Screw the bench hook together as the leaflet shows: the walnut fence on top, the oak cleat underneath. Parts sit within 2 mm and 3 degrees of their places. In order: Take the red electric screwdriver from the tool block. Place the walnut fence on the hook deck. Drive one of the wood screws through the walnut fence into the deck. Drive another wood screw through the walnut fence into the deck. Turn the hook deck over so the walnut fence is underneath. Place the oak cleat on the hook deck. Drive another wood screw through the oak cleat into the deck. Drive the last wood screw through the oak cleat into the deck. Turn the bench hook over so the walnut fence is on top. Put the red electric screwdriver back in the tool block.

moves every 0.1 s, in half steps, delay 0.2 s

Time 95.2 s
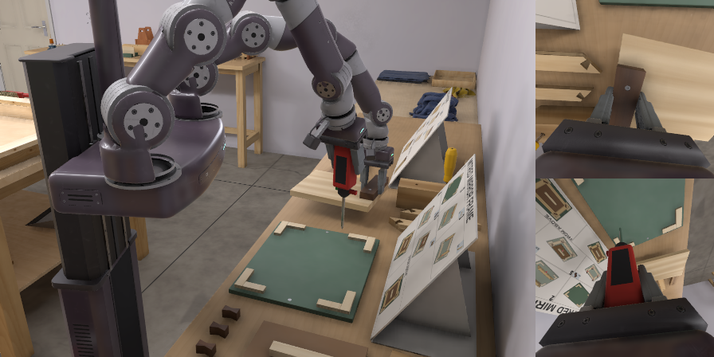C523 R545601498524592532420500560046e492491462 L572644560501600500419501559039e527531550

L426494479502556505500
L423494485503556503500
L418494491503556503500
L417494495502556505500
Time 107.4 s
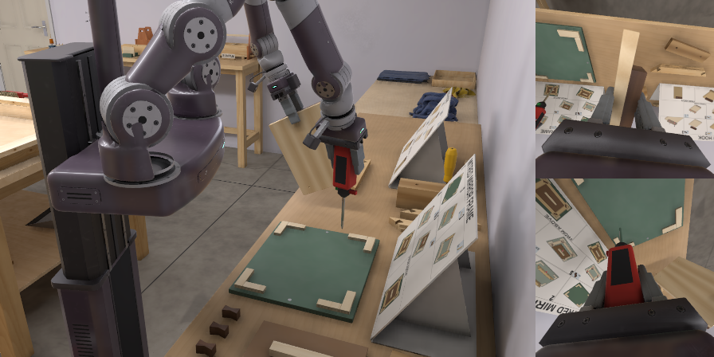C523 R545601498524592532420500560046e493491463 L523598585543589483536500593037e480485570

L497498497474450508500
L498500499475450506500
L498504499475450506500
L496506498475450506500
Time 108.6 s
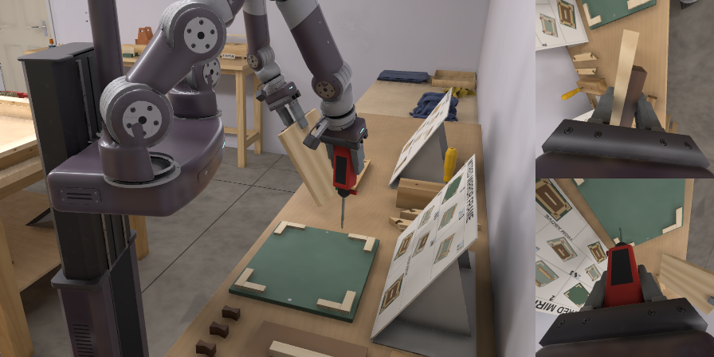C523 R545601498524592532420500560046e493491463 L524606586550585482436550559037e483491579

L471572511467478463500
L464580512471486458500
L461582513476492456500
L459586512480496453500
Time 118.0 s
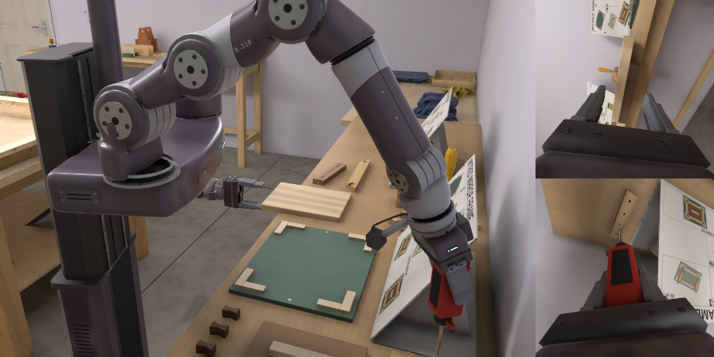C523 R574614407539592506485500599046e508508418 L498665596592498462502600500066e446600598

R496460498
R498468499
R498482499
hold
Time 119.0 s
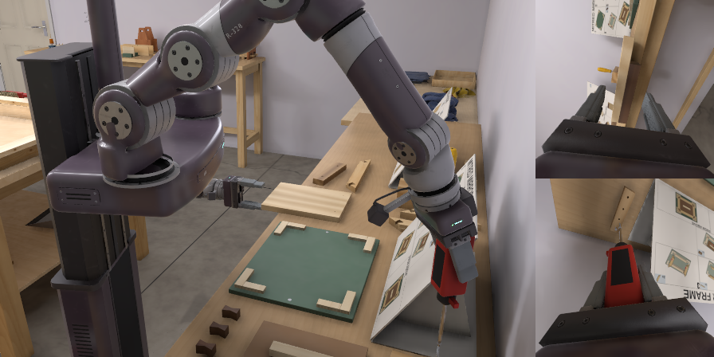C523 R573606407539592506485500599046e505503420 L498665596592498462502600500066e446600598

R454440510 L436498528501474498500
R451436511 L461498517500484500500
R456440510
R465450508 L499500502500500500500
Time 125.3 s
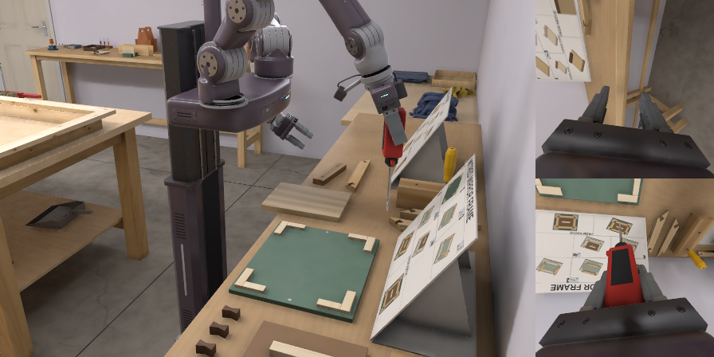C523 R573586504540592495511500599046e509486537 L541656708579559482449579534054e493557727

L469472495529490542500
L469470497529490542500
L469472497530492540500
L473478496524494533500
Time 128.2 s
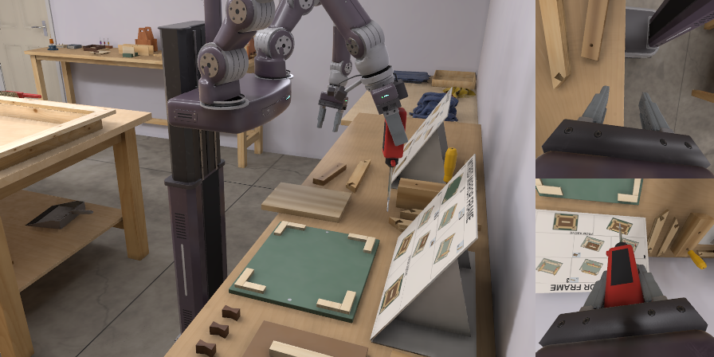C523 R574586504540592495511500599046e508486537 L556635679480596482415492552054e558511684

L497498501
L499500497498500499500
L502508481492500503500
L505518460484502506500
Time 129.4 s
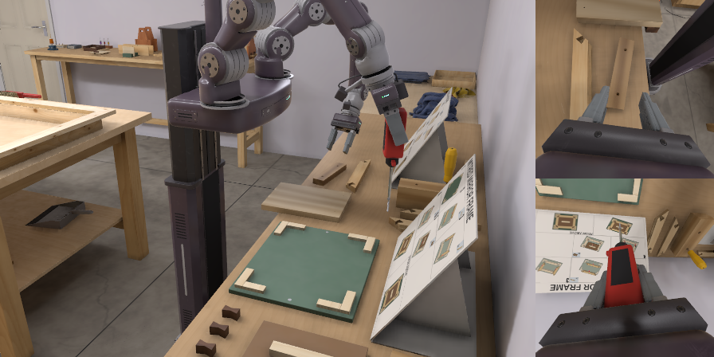C523 R574586504539592495511500599046e508486537 L562647650463577447417499556054e573534677

hold
hold
hold
L494512495
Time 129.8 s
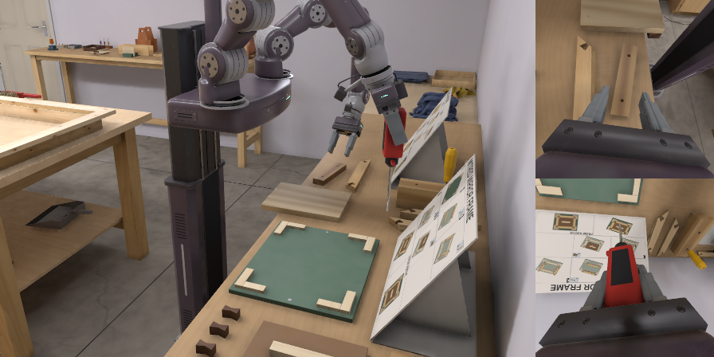C523 R574586504540592495511500599046e508486537 L563648649463576446417500556054e573535677

L490526489499500502500
L486538483
L486544483
L488544488
L493538492
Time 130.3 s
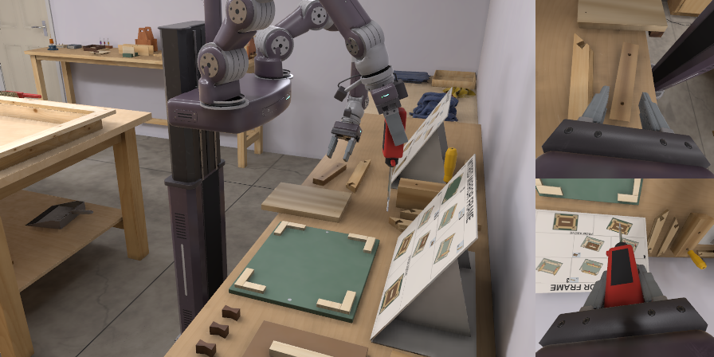C523 R574586504540592495511500599046e508486537 L561653647462575446417499556054e575541676

L495520496
hold
hold
L497498501501500498460
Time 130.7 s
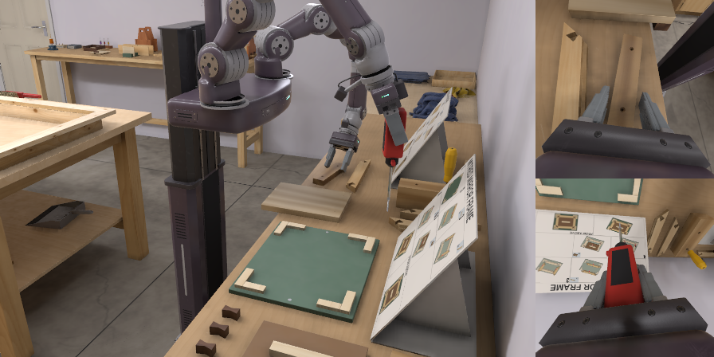C523 R574586504540592495511500599046e508486537 L560661645462575446417499556054e575548675

L497500501500500500460
L497498501500500500461
hold
hold
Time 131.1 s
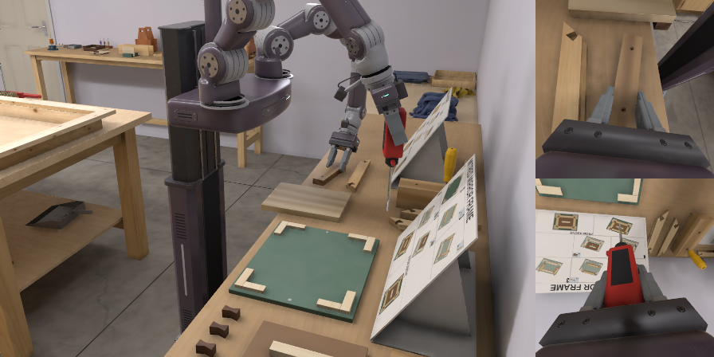C523 R574586504540592495511500599046e508486537 L560660645463575446417500556039e575548675

hold
R488502521500492500500 L500484500
R478508543500482500500 L498468499
R466512568500470500500 L495452496
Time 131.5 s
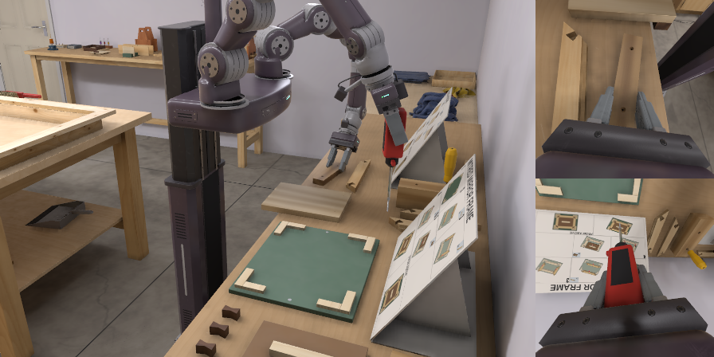C523 R574586504540592495511500599046e508486537 L560660645463575446417500556039e575548675

R457516588500462500500 L496444485
R453520597500458500500 L494450451
R453522597502456501500 L491464419
R454524595502456501500 L489478400497496501500
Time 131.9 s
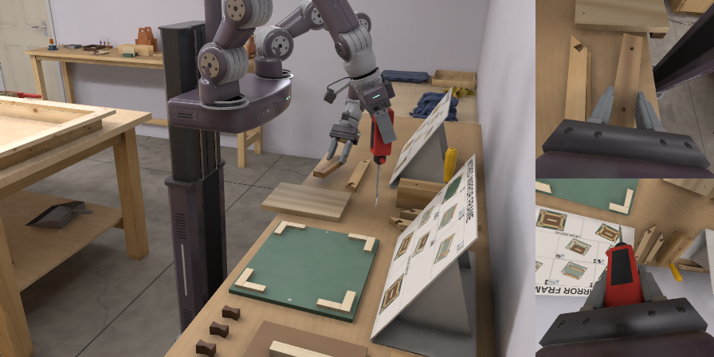C523 R567590520540592504488501599046e505483542 L560650643463576446417500556039e575537670

R454522595502458501500 L489486394497490501500
R453522597502458501500 L487494395498488499500
R453520597502458501500 L484498396496486498500
R461516579501466498500 L482502399496486498500
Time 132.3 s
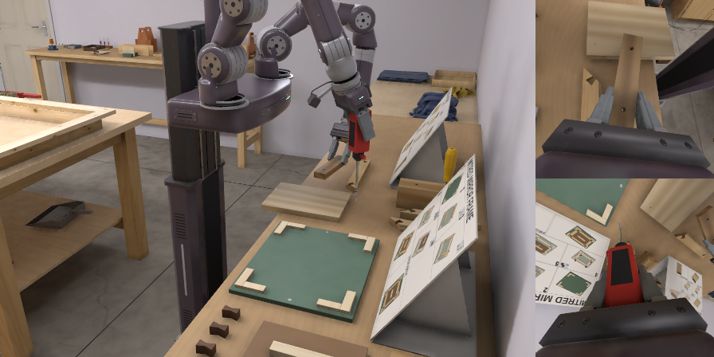C523 R558595541536592516457501590046e505482548 L557647621465576445415499553039e574533651

R470512556501474498500 L481508399498486499500
R482506529502486501500 L479512398498484499500
L477514401498484499500
R497498501 L480512420497488501500
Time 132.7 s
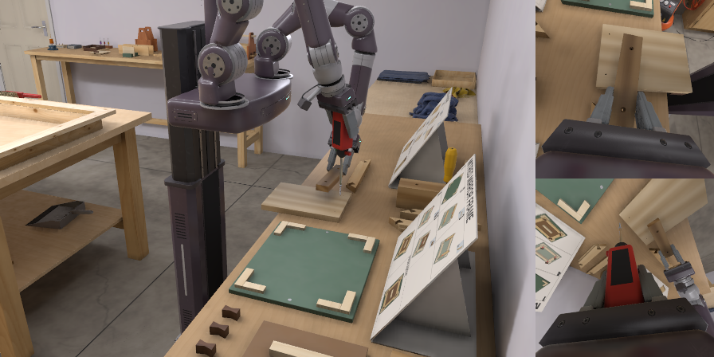C523 R551599556532592524438501579046e506482551 L554648600471576442410499544039e569535631

L485508442497492501500
L491504472
L497500492498498499500
hold
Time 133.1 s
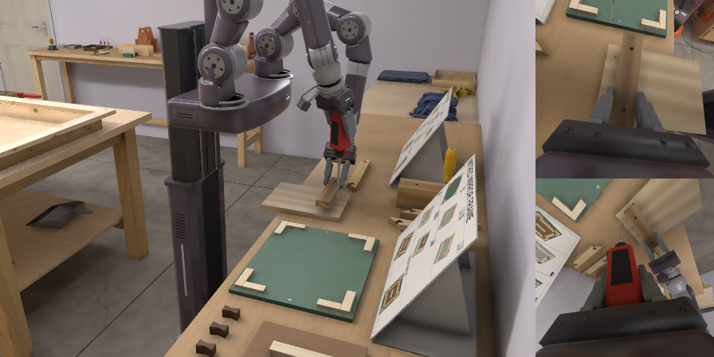C523 R551599556531592525438500578046e506482551 L550651585475576440407499537039e564538620

hold
hold
hold
L497498501
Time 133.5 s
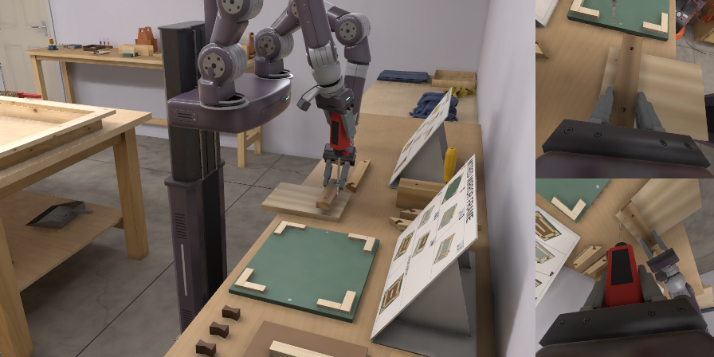C523 R551599556531592525438500578046e506482551 L550651584476576439407500537039e564538620

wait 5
R497498503
R496496505
hold
hold
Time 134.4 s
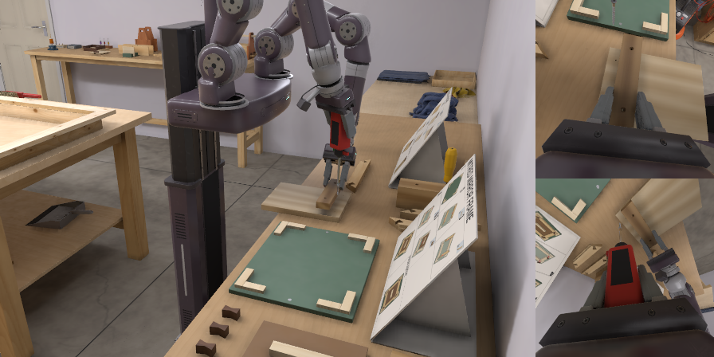C523 R551599556531592525438500578046e506482551 L550651584476576439407500537039e564538620

hold
R500506509 L507502499
R501514516 L516506499498500499500
R500518520 L526510496
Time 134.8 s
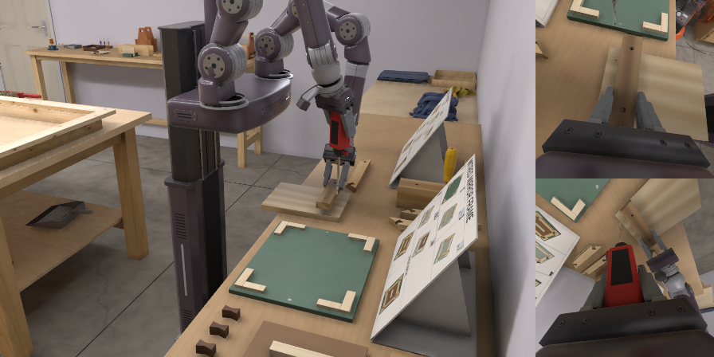C523 R551599557531592525438500578046e506482552 L550651584476576439407500537039e564538620

R499518522 L531514495
R499518522 L523516497
R500516520 L513516500
R498512514 L505512498
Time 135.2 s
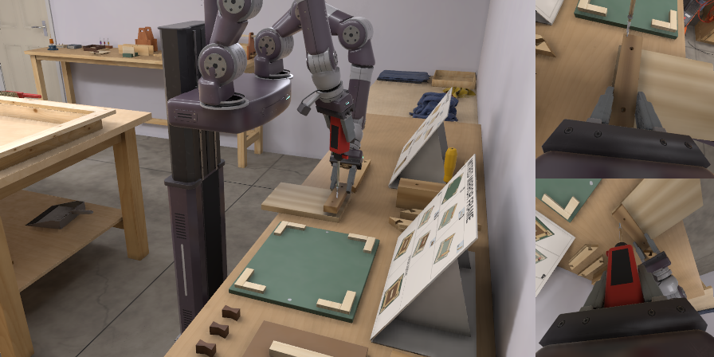C523 R551603561531592525438500578046e509485553 L556654583476575439407500537039e566541621

R497506512 L500508500
R497502507
hold
hold
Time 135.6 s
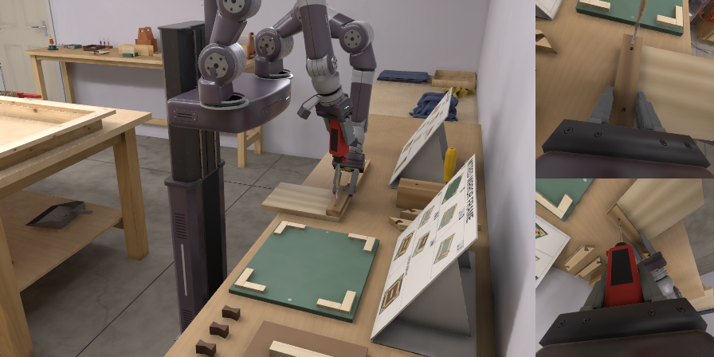C523 R551606564531592525438500578046e512487554 L557656583476575439407500537039e567544621

hold
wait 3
R495508496
R494518493498500499500
R495520496
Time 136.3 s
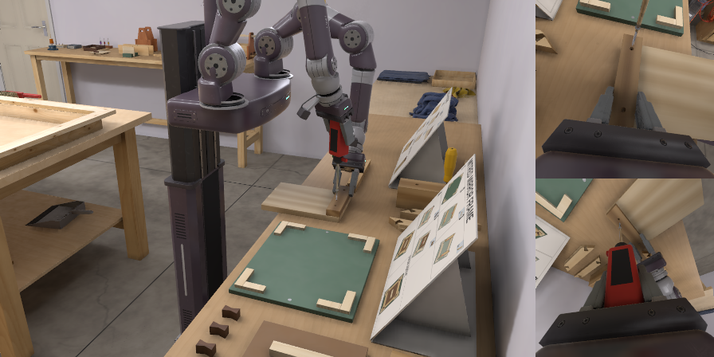C523 R551607563531592525438500578046e513488554 L557656583476575439407500537039e567544621

R496516498
hold
hold
hold
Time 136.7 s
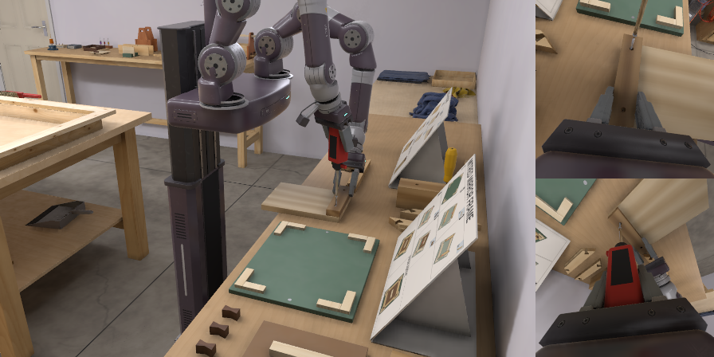C523 R551611562531592524438500578046e514491553 L557656583476575439407500537039e567544621

R497498501
hold
hold
R497506501
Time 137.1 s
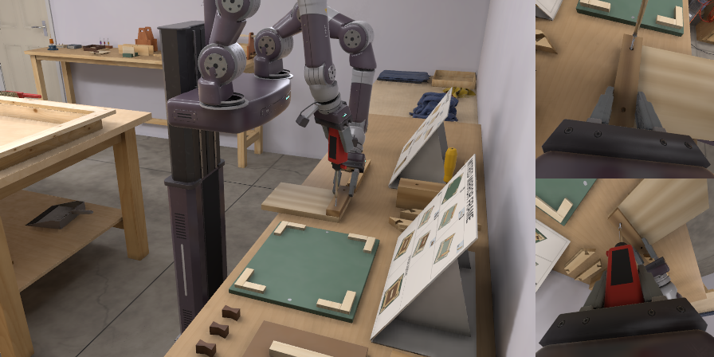C523 R551611562531592524438501578046e515491553 L557656583476575439407500537039e567544621

R497516501
R497516501
R497514501
R497510501
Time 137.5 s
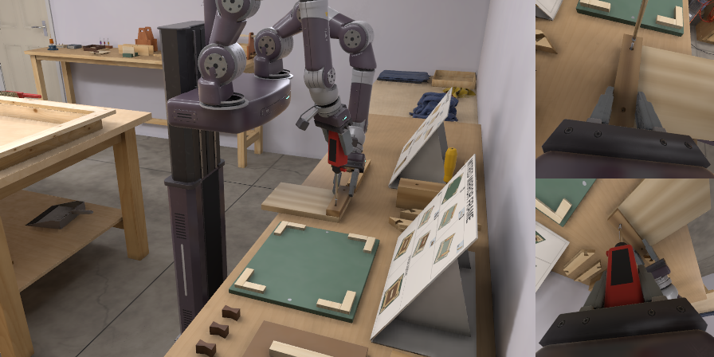C523 R551614562531592524438500578046e516493552 L557656583476575439407500537039e567544621

R498508499
R497508501
R497510501
R498512499
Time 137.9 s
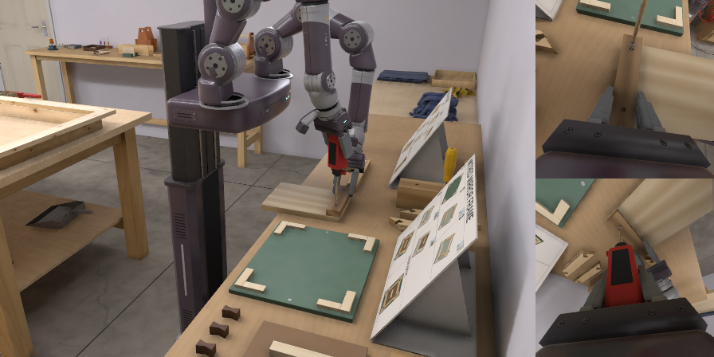C523 R551615563531592525438500578046e517495552 L557656583476575438407500537039e567544621

R498512499
hold
R500512500
hold
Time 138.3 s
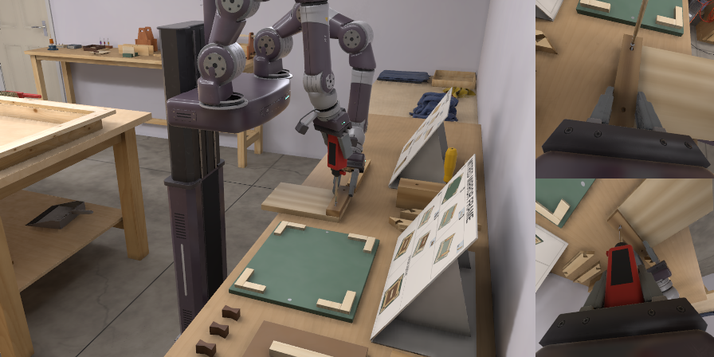C523 R550616563532592525437500578046e517495552 L557656583476575438407500537039e567544621

R500512500
hold
R501512498
hold
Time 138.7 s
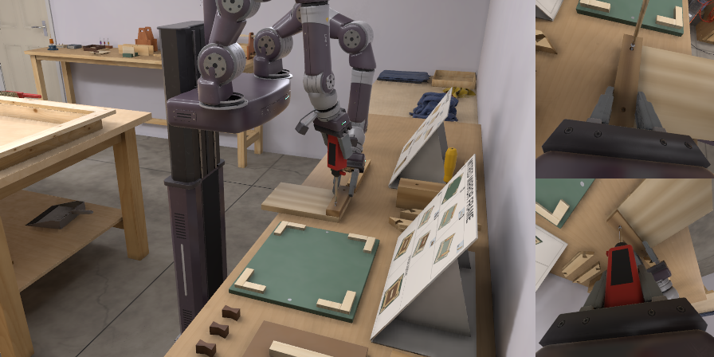C523 R550616563531592525437500578046e518495552 L557656583476575438407500537039e567544621

hold
hold
hold
R500508500
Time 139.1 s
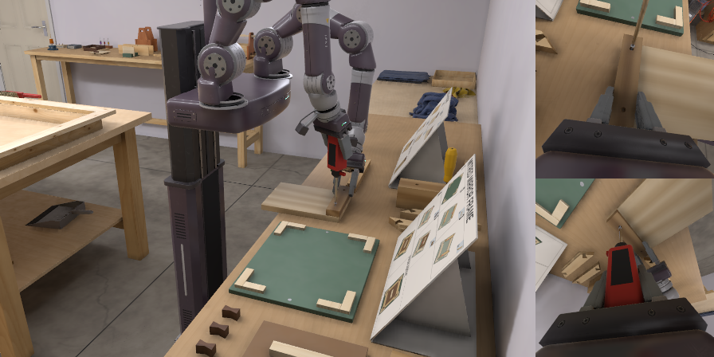C523 R550616563531592525437500578046e518496552 L557656583476575438407500537039e567544621

hold
hold
hold
hold
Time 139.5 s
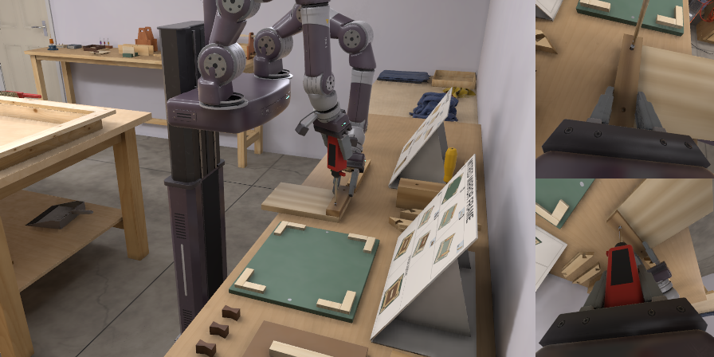C523 R550617563531592525437500578046e518496552 L557656583476575439407500537039e567544621

hold
hold
Re491508500
hold
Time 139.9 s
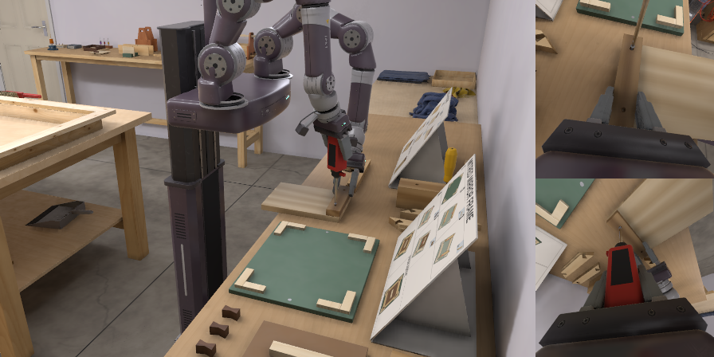C523 R550617563531592525437500578046e518496552 L557656583476575439407500537039e567544621

Re491508500
hold
hold
hold
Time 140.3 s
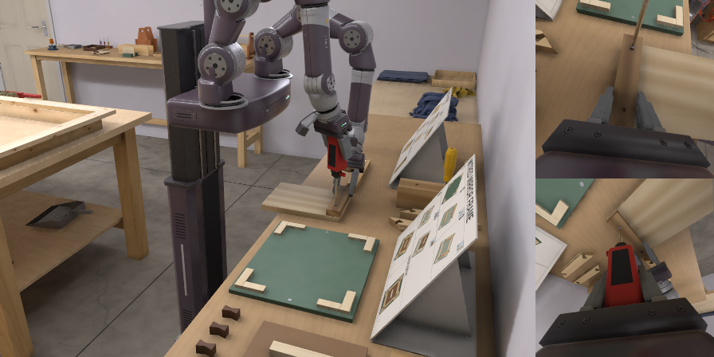C523 R550617563531592525437500578046e517496552 L557656583476575439407500537039e567544621

R501506498
hold
R500508500
R500510500
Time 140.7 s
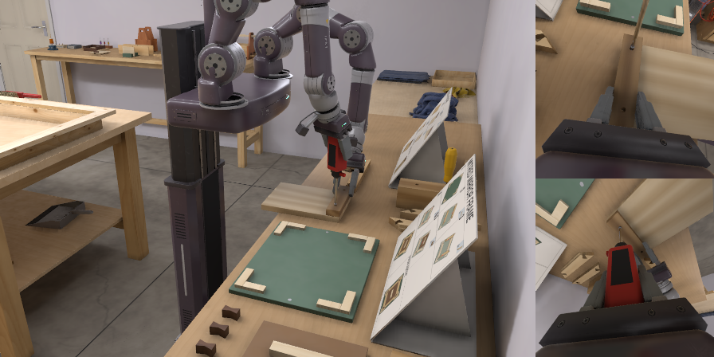C523 R550617563531592525437500578046e517496552 L557656583476575439407500537039e567544621

hold
R501510498
R501512498
hold
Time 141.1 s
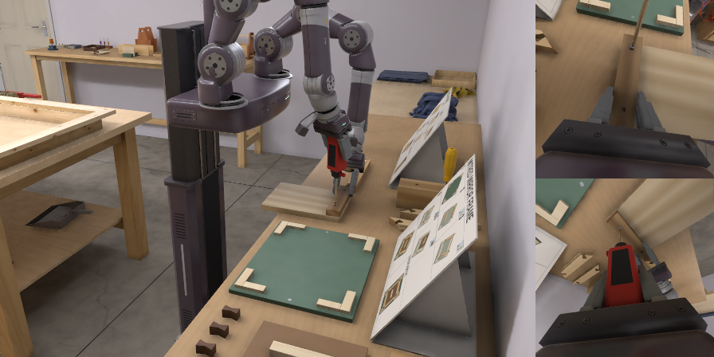C523 R550617563531592525437500578046e517496552 L557656583476575439407500537039e567544621

R501512498
R501512498
R501512498
R501512498
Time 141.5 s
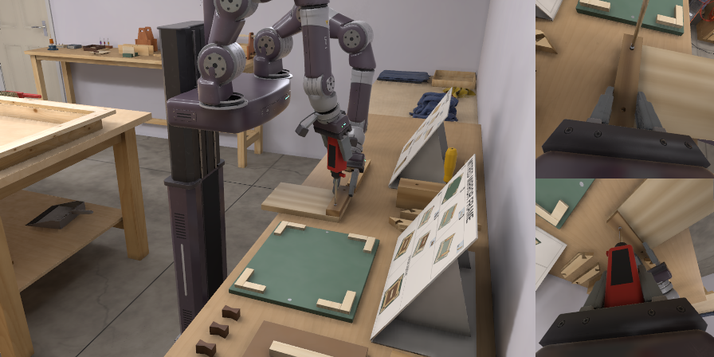C523 R550617563531592525437500578046e517497552 L557656583476575439407500537039e567544621

hold
R501512498
R501512498
R501512498
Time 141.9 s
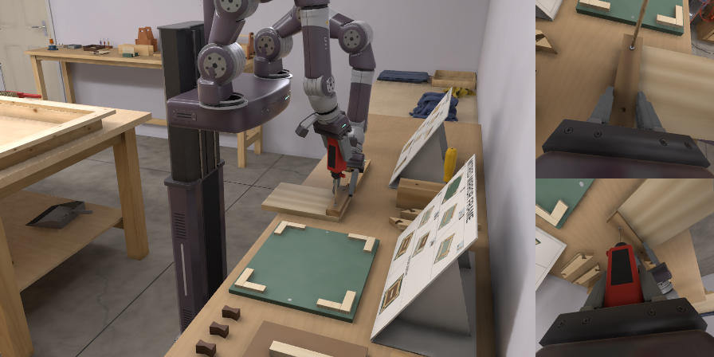C523 R550618563531592525437500578046e518497552 L557656583476575439407500537039e567544621

R501512498
hold
hold
hold
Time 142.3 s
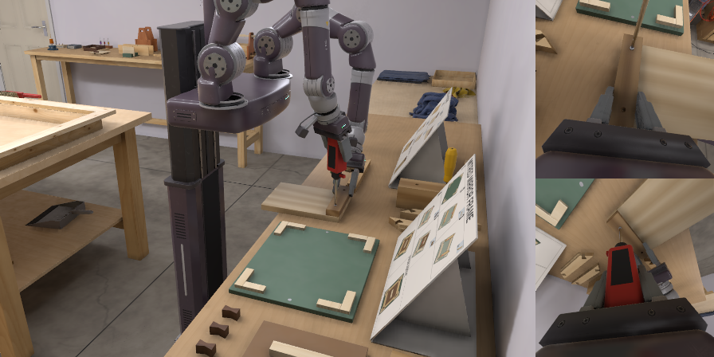C523 R550618563531592525437500578046e518497551 L557656583476575439407500537039e567544621

hold
hold
hold
hold
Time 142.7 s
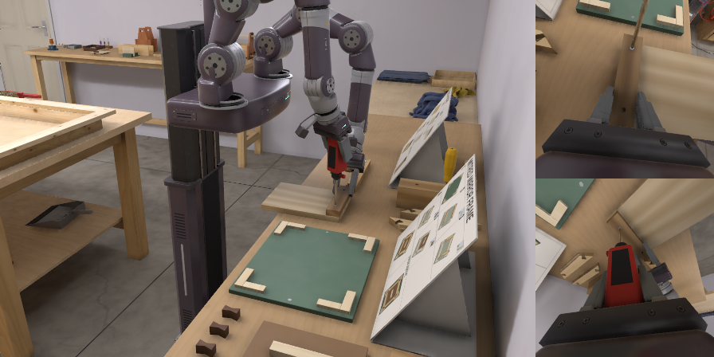C523 R550618563531592525437500578046e518497551 L557656583476575439407500537039e567544621

R501512498
R501514498
R501516498
R501516498
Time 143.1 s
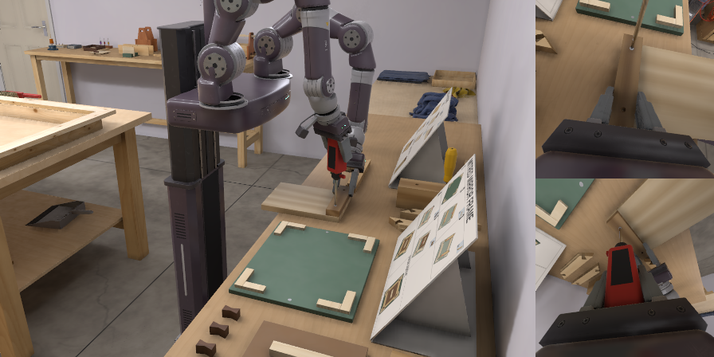C523 R550618563531592525437500577046e518498551 L557656583476575439407500537039e567544621

R501518498
R501520498
hold
hold
hold
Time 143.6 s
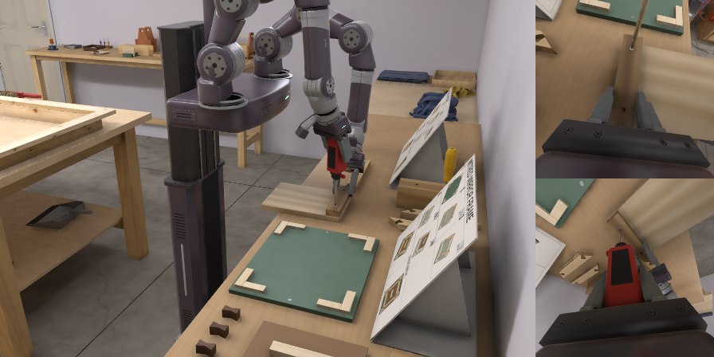C523 R550618563531592526436500577046e518498551 L557656583476575438407500537039e567544621

hold
R503522499
hold
hold
hold
